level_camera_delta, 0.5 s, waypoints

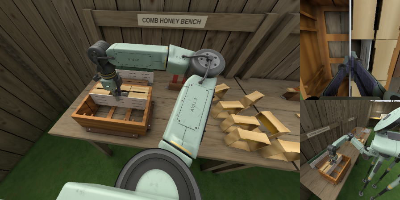R -179 410 377, 1 100 1, 14 -1 99, 2. Base. Head 8 49. Camera 518, 0 75 66, 100 0 0

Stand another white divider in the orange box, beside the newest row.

R500519499500500500498
